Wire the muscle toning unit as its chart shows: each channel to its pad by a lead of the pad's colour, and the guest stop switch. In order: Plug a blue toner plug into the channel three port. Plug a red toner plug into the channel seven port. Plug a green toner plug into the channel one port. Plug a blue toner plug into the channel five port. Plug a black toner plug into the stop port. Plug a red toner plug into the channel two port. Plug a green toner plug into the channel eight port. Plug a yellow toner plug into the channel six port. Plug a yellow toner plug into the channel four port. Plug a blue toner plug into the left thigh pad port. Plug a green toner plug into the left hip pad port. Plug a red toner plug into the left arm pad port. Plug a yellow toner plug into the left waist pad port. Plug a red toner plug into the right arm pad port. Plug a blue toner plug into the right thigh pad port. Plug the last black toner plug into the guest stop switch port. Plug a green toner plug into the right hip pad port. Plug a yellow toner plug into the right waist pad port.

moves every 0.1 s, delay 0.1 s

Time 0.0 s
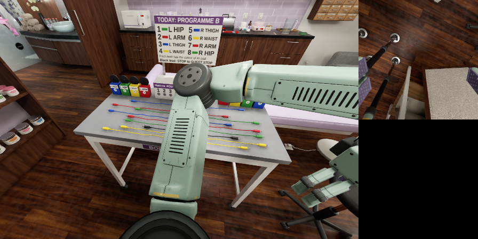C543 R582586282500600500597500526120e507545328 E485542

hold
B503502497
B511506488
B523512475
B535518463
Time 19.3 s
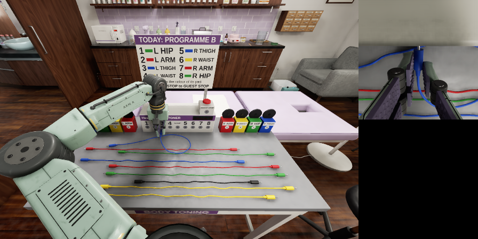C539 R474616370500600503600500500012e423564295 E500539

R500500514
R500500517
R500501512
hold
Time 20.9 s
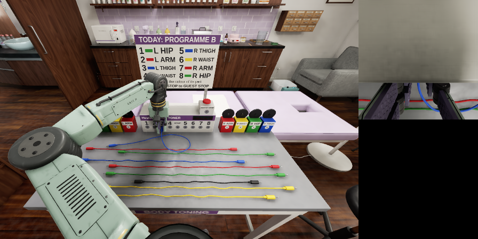C539 R474616374500600504600500500019e424564297 E500539

R500499499
R498491495
R494482490500499500500
R481478485501492500500
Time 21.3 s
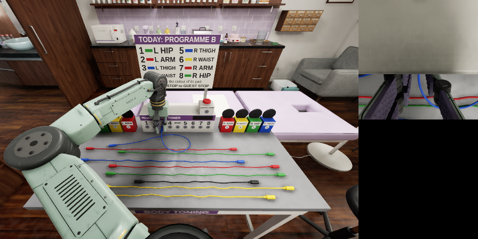C539 R473612372500600504600500500019e423562295 E500539

R466480482501483500500
R450486481502474500500e482492462
R441494482502469501500e483492459
R435500484502466501500e485495460
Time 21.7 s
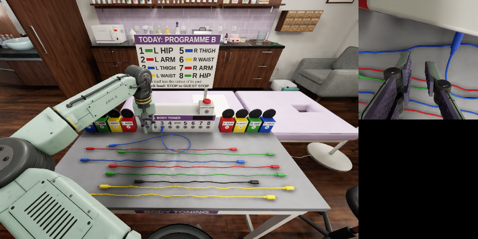C539 R454606364498600507594500533019e416559280 E500539

R433503485502465501500e488497464
R433505486502465502500e490500467
R434505486502466503500e493499472
R436505487502467503500e495499476
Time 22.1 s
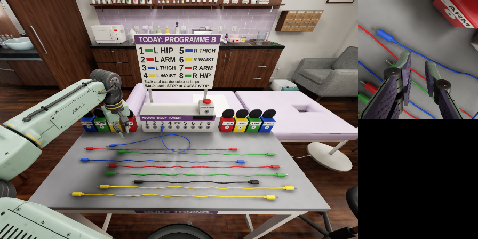C539 R430608359493600507571500571019e413559268 E500539

R435504486502466503500e497497481
R442504487501466503500e499497488
R450504489501467504500e500497495
R461503492500471503500e501496499
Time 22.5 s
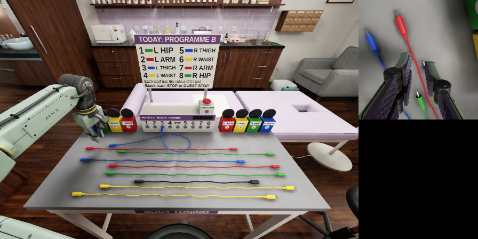C539 R401610352486599503522500598019e411557260 E500539

R473501494500478503500e501497502
R486501497500488502500
hold
hold
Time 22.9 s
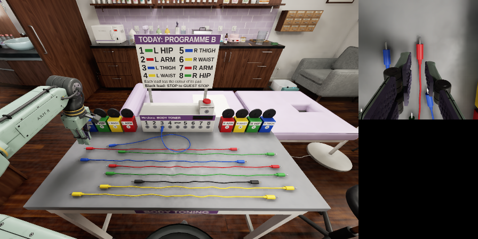C539 R394610350483599500501500600019e411557261 E500539

hold
hold
R500509501500499500500
R499520502
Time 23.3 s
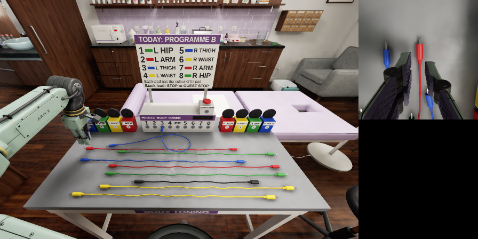C539 R394611351483599500501500600019e411558261 E500539

R499528503
R499528503500500501500
R500523501e498508500
R500515500
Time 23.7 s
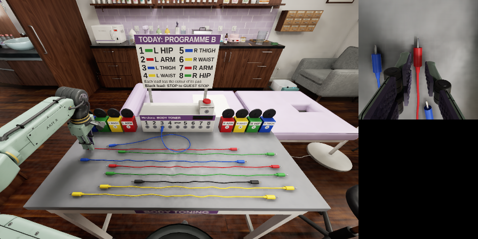C539 R393623352482598500500500600019e410563261 E500539

R500508500
hold
hold
R500500500500500500481
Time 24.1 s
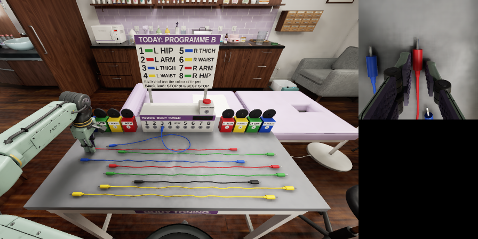C539 R393625352482598500500500600019e410564261 E500539

hold
hold
hold
hold
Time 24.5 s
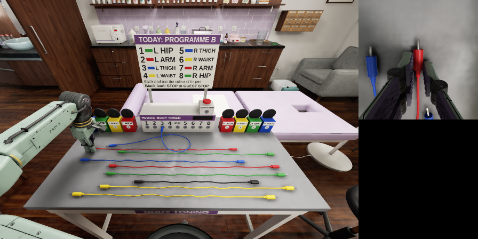C539 R393625352482598500500500600012e410564261 E500539

hold
hold
hold
R501490500500501500500
R503478501500504500500
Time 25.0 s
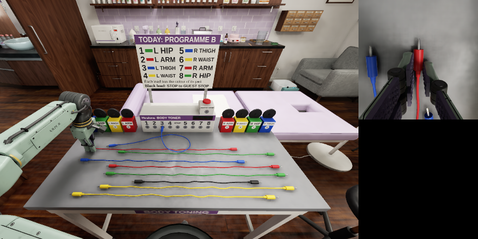C539 R394623352482598500501500600012e410563261 E500539

R509465505500512500500
R517458509500521500500e506480502
R531456515500526500500e507480507
R543461519500527500500e508483512
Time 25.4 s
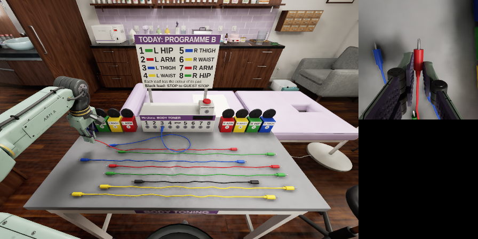C539 R399609354482598504522500598012e411558262 E500539

R554471517500528499500e507487513
R560481512499528499500e505493511
R565491507500528500500e503497509
R566498504500528500500e503498509
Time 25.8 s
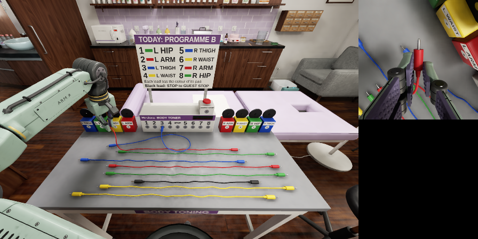C539 R422598361485598510558500581012e414553266 E500539

R568502501500529499500e503501512
R567504499499528499500e503504515
R566506498499528499500e504505518
R567506498500528499500e505505521
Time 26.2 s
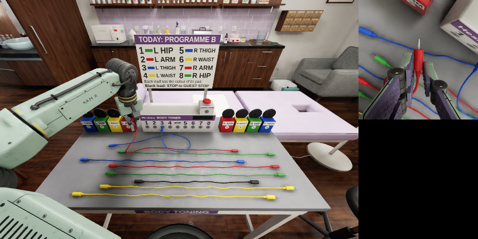C539 R450599361490598515586501551012e415552271 E500539

R566505498500528499500e507505525
R567505498500528499500e510505529
R566506498499524499500e514503533
R566506498499519499500e519500536
